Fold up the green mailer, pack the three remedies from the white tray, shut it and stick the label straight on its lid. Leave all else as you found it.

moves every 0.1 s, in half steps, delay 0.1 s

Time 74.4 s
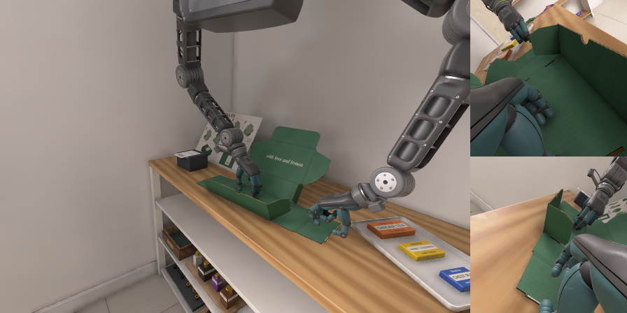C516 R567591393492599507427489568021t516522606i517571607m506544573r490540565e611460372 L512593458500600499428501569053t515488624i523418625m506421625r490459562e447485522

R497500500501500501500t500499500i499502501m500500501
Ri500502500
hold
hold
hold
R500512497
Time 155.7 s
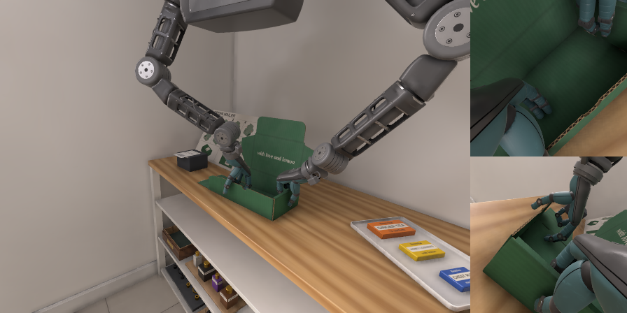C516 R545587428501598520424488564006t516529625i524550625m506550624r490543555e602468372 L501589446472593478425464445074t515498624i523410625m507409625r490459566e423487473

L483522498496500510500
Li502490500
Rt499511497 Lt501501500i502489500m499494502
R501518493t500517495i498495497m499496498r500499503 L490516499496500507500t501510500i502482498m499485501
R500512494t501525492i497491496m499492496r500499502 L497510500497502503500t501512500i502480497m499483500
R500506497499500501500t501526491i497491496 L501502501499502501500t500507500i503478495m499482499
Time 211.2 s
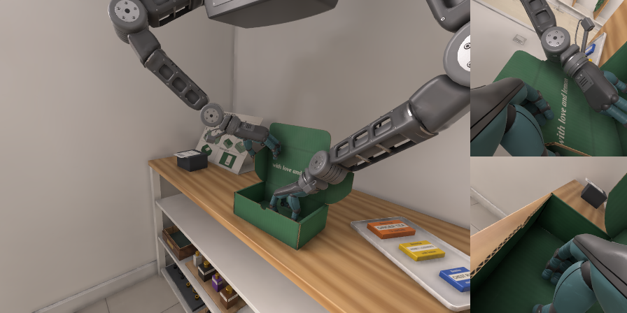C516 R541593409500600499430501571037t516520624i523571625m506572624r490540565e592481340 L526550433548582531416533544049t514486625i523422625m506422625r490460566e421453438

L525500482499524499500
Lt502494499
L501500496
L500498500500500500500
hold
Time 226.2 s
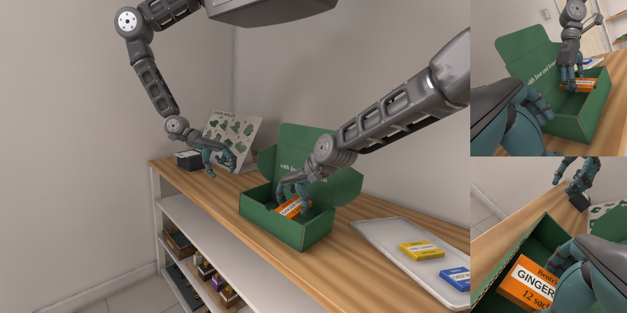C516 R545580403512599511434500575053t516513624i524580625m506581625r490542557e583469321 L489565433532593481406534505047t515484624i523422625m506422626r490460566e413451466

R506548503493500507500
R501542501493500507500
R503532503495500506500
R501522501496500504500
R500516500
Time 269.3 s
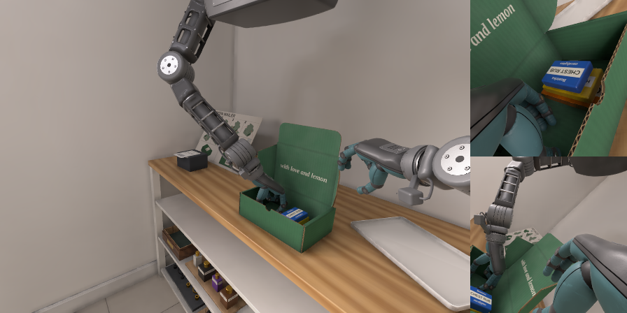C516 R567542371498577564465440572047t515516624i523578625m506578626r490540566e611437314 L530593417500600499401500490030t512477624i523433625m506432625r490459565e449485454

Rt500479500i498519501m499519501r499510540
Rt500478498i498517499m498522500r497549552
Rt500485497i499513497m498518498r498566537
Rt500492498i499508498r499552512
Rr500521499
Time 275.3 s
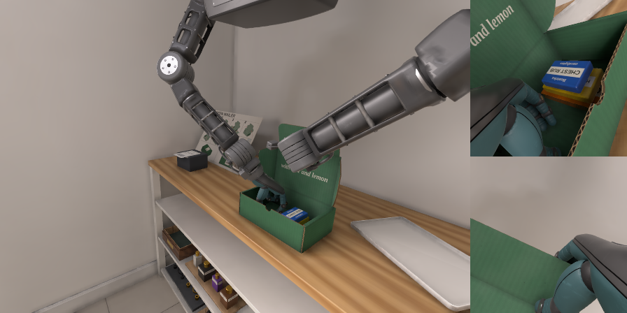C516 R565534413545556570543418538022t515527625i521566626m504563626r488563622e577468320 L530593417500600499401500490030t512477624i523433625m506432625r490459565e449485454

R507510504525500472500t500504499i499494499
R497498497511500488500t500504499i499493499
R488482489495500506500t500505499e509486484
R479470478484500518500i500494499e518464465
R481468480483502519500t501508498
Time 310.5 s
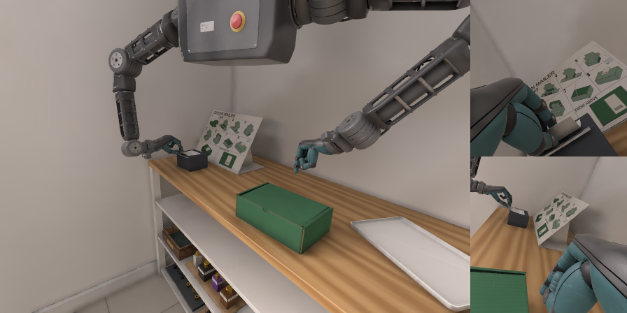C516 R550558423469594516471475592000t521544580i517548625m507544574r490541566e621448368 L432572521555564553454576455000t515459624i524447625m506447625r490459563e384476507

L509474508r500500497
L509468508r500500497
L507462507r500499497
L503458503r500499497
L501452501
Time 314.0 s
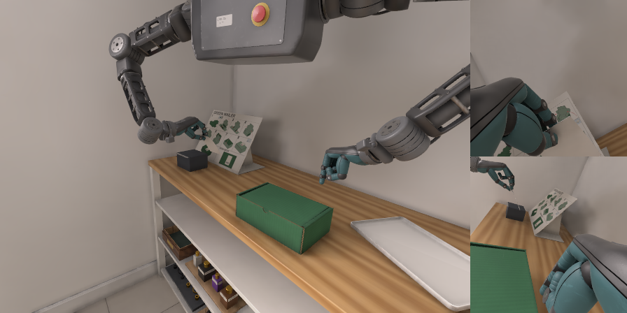C516 R564558402470594518475475594000t521544580i517548625m507544574r490541566e634447352 L469546480555564554455577454000t515458623i524448625m506448624r490458556e393466493

R501500484500506500500 L575504411
R502500483500504500500 L575504411
R503500484500504500500 L573506413499500499500
R501500484500506500500 L575506411
R499500483500506500500 L575504411e536552422
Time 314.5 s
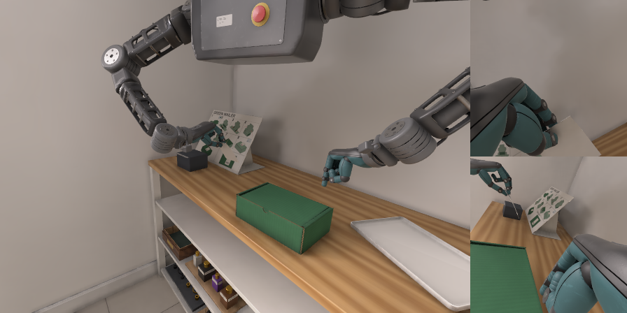C516 R564558398471594519480475595000t521544580i517548625m507544574r490541566e635447352 L487547458555564554455577454000t515458623i524448625m506448624r490458556e396479472

R499500483500506500500 L575504411
R502500486500504500500 L573506413
R502500486500504500500 L573506410t502483493i497510496r500499499
R502500483500504500500 L575504411499500499500
R502500483500506500500 L575504411
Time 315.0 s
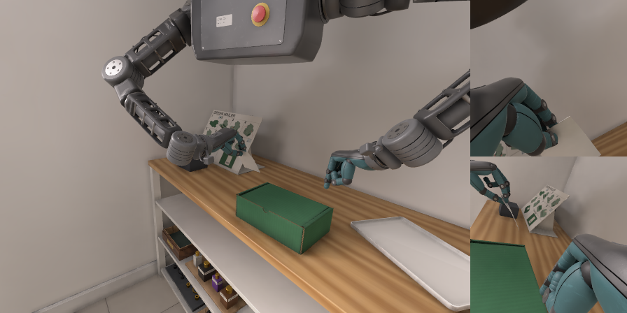C516 R564558395472594520484475595000t521544580i517548625m507544574r490541566e634447351 L506548436555564554455577454000t515458623i524448625m506448624r490457556e406491452

R501500484500506500500 L573504413e567530428
R501500484499506501500 L573506413e573528434
R501500484500506500500 L573506413
R502500483500504500500 L575506411
R501500484500504500500 L575504411
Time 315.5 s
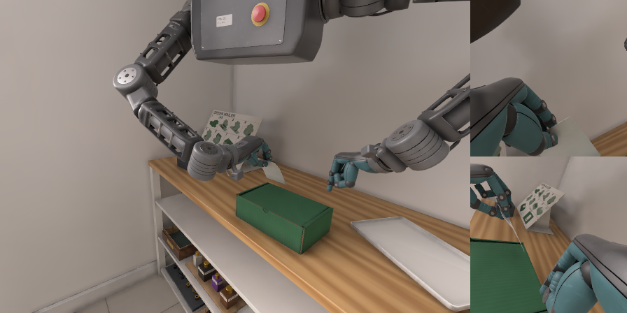C516 R565558391473594522489475596000t521544580i517548625m507544574r490541566e634447351 L525549414555564554456577454000t515458623i523448625m506448624r490457555e424498433

R501500484500504500500 L569504417499500499500
R501500490500504500500 L547502445
hold
hold
hold
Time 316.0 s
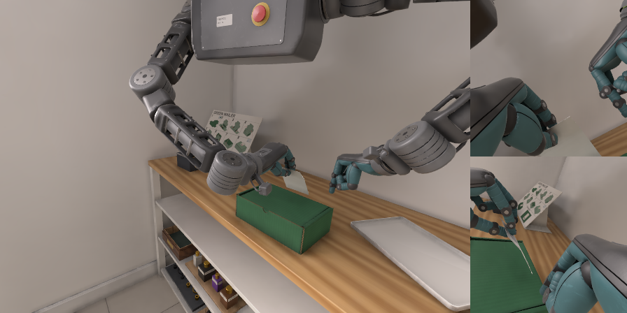C516 R565558388473594522491475596000t521544580i517548625m507544574r490541566e633447350 L536550400555564554457577453000t515458623i523448625m506448624r490457555e441499421

L501500499
L503504503500502500500
L506510511500506500500
L511516518500508500500
L511518518500508500500
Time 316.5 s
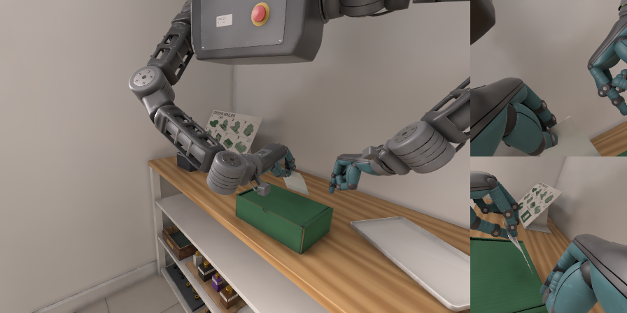C516 R565558388473594522491475596000t521544580i517548625m507544574r490541566e633447350 L537551401557564552455577454000t515458623i523448625m506448624r490457555e440499422

L509518514
L508520510
L505518507
Le505508507
hold
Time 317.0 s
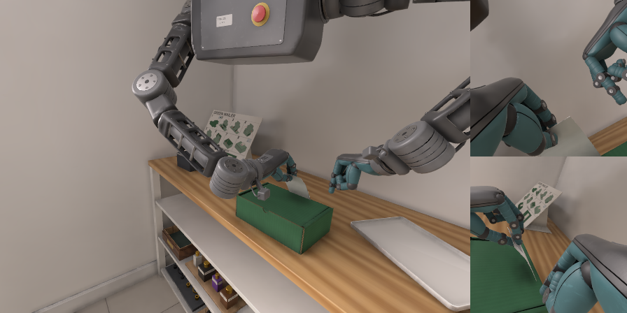C516 R565558388473594522491475596000t521544580i517548625m507544574r490541566e633447350 L539555404558564550454577455000t515458623i523448625m506448624r490457555e441502424

hold
hold
hold
Le504510514
L501500499e510522528
Le515528535
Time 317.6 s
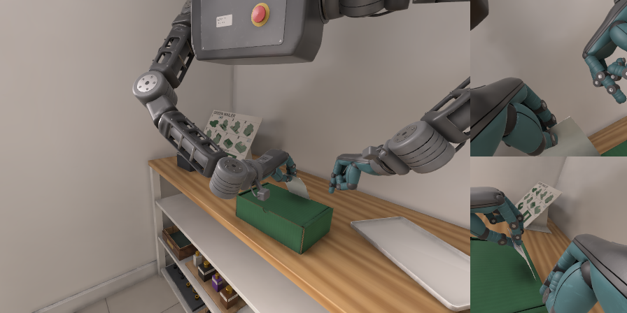C516 R565558388473594522491475596000t521544580i517548625m507544574r490541566e634447350 L539555404558564550454577455000t515458623i523448625m506448624r490457555e441503426

Le516528536
L499506499e516520528
L496516499e515512513
L494526495e514504502
L490528491e515500495
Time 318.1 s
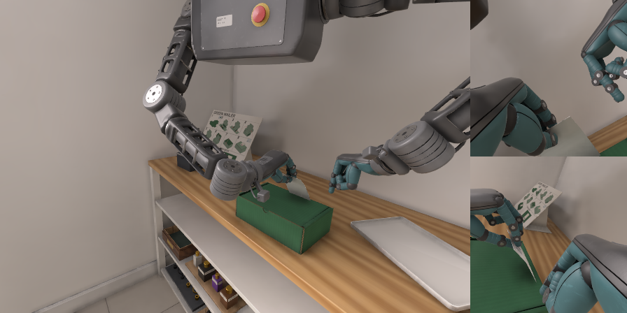C516 R565558388473594522491475596000t521544580i517548625m507544574r490541566e634447350 L539557404558564550454577456000t515458623i523448625m506448624r490457555e445509432

L488528486
L485526484
L484528485
L487526488
L488526489
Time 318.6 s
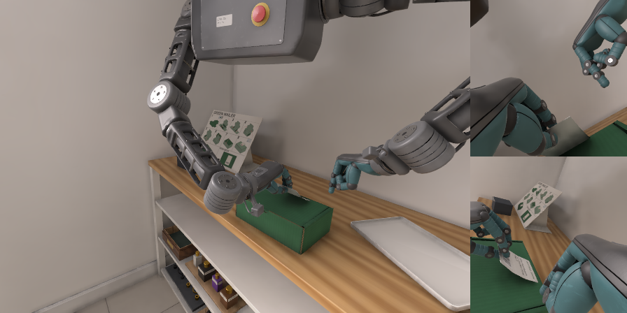C516 R565558388473594522491475596000t521544580i517548625m507544574r490541566e633447350 L536564401558564550454577456000t515458623i523448625m506448624r490457555e449508430

L492526490499502501500
L491526492
L493526493
L494520495
Li497511495m500507497
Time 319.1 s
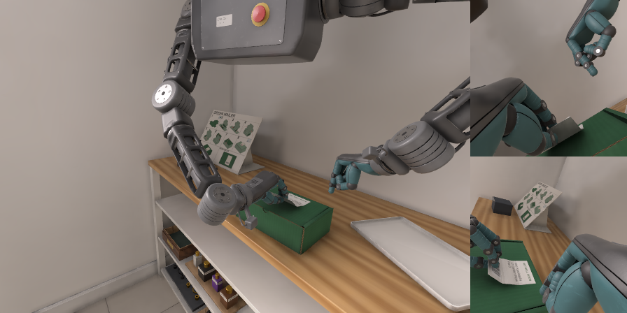C516 R565558388473594522491475596000t521544580i517548625m507544574r490541566e633447350 L533570398558564550454577456000t515458623i523448625m506448624r490457555e454508428

hold
L499500499
hold
R495502506
R476514535
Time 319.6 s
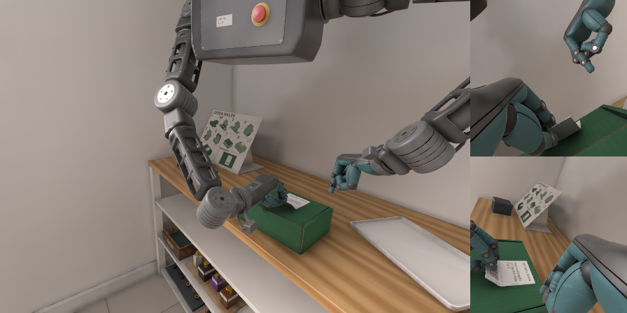C516 R565558388473594522491475596000t521544580i517548625m507544574r490541566e633447350 L533572398558564550454577456000t515458623i522448625m506448625r490457555e455508427

R457526569
R444534587
R446534584e452570467
R454536569
R465538554
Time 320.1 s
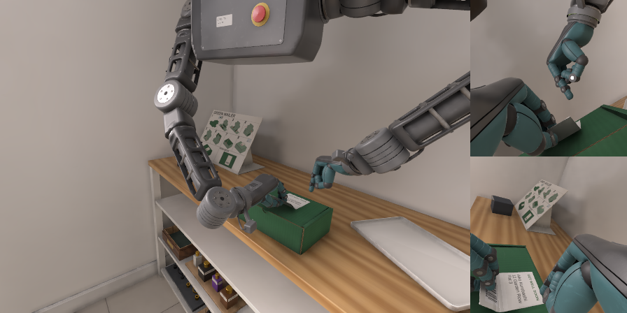C516 R555564403473594522492475596000t521544580i517548625m507544574r490541566e625458343 L533572398558564550454577455000t515458623i522448625m506448625r490457555e455508427

R475540534
R484538521
R493526507
hold
R500502500
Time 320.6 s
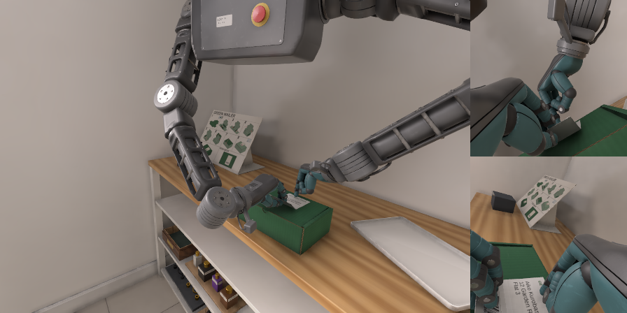C516 R549573412473594522491475596000t521544580i517548625m507544574r490541566e616470340 L533572398558564550453576455000t515458623i522448625m506448625r490457555e455508427

R500500500
hold
R500502500
R500506500
R500510500
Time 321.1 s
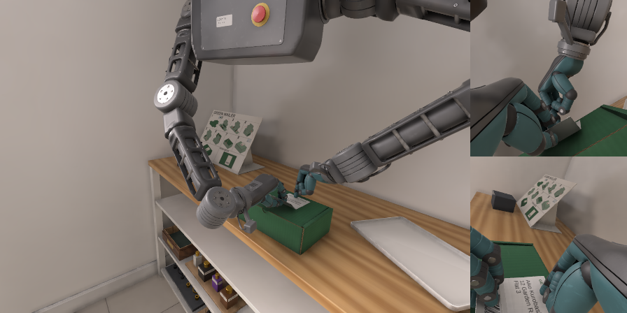C516 R549573412473594522491475596000t521544580i517548625m507544574r490541566e616470340 L533572398558564550453577455000t515458623i522448625m506448625r490457555e455508427

R501512499
R500512500
R500500500
hold
hold
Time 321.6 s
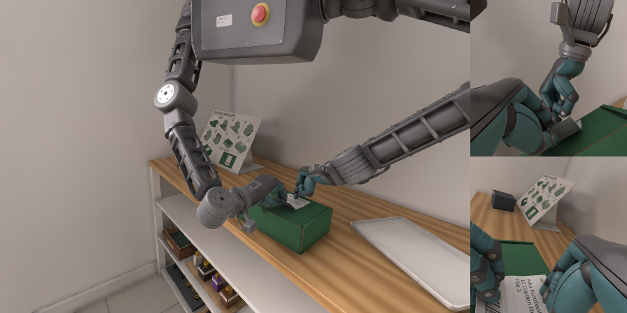C516 R549574412473594522491475596000t521544580i518548624m507544574r490541566e615471340 L533572398558564550453577455000t515458623i522448625m506448625r490457555e455508427

hold
hold
hold
hold
R500502500 Li499510496m499508496
hold
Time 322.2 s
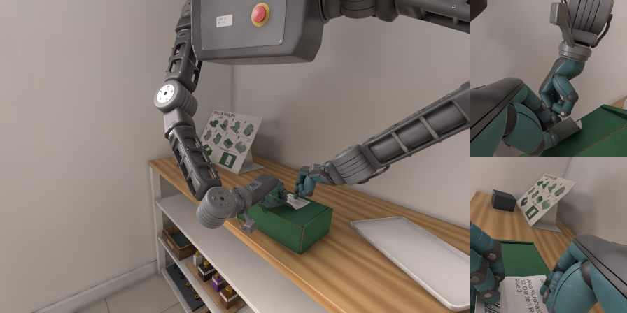C516 R549574412473594522491475596000t521544580i518548625m507544574r490541566e615471340 L533571398558564550453577455000t515458623i522448625m506448625r490457555e455508427

hold
R501504499 L503496503t501487495i498507497m500506497
L504492504t500496499i499502499m500502499
Ri499500500 L504492504t500501500i500499500m500499500
L503494503t500503500i500497500m500497500
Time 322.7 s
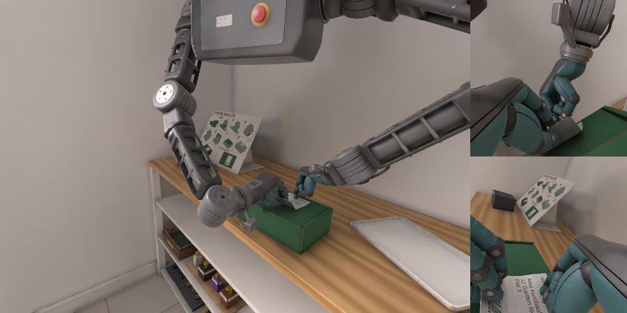C516 R549574412473594522491474596000t521544580i517548625m507544574r490541566e615471340 L533570398558564550453576455000t515459624i524448625m506447625r490457555e454508427

R501504499 L501496501t500505500i500495500m500495500
L499494499t500518500i500488500m500484500r500502504
L494494495t500520500i500486500r500503506
L490494491t500518499i500488500r500502508
L485496487t500507500
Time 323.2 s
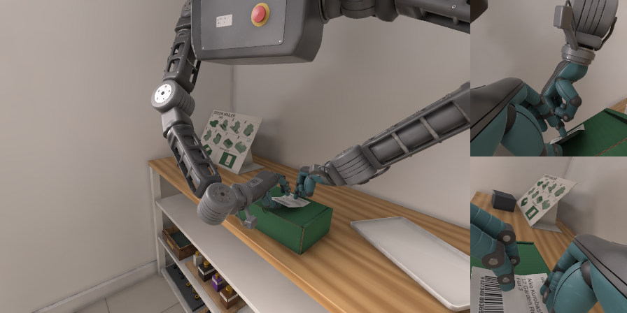C516 R549574411473594522491474596000t521544580i517548625m507544574r490541566e615471340 L533569398558564550453576455029t515477624i524434625m506432625r490459560e453508428

L484496485t500498500r500500504
L482498481t500495501
L476496479
L455490478r500500501
R500502500 L435480482t500499500
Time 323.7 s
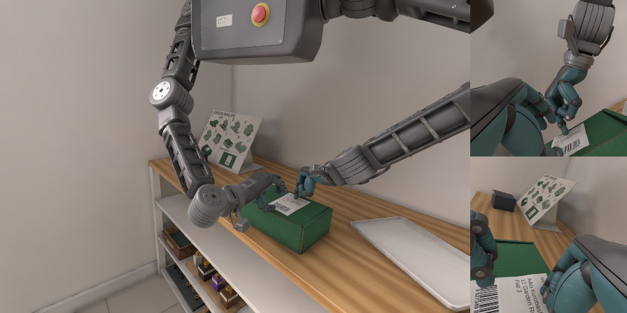C516 R549574411473594522491474596000t521544580i517548625m507544574r490541566e615471340 L528568394558564550454577455032t515477624i524430625m506430625r490460565e452506425

R497494497 L420470490t500499500
R491484492 L421462501
R475484474 L422450521e410490543
R457494458 L426440541e403488560
R461506465 L429434555e402482570
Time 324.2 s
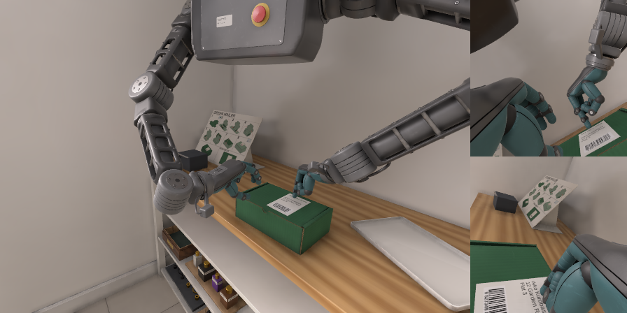C516 R546572408473594522491475596000t521544580i517548625m507544574r490541566e616470339 L509559394558565549453576455031t515476624i524430625m506430625r490460566e436503429

R476514481 L434436556e413476564
R496516496 L458458538
R499514499
hold
hold
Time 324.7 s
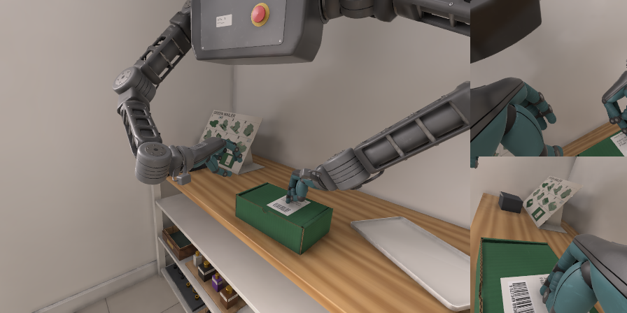C516 R542575405473594523491474596000t521544580i517548625m507544574r490541566e612472338 L498548403558565549453576455031t515476624i524430625m506430625r490460566e419499442

R500494497i500499500
R494484492
R475484474 L500500500
R460494461
R463506467
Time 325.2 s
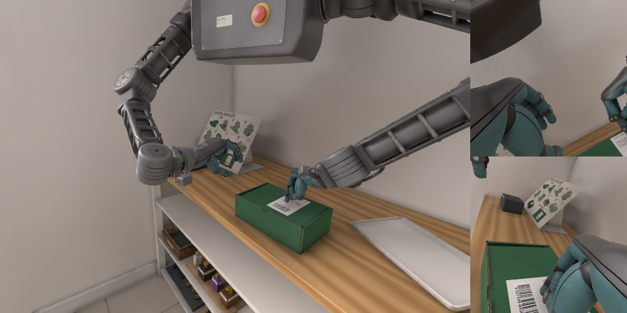C516 R539573401473594522491475596000t521544580i517548624m507544574r490541566e612471337 L498548403558564550454577455031t515476624i524430625m506430625r490460566e419499441

R481512483
R496514496
R499514499
hold
R500504500
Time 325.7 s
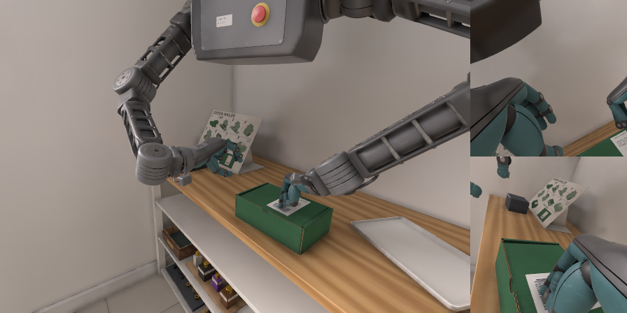C516 R535575398473594523491474596000t521544580i517547624m507544574r490541566e608473336 L498548403558564550453576455031t515476624i524430625m506430625r490460566e419499441

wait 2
R501486499 Lt500512500i500488500m500487500
R507466495 Lt500524500i500476501m500478501
R523448480 Lt500530500i499471500m500469501
R541440464 Lt500522499i499479499m500476500
R553436453 Lt500513498
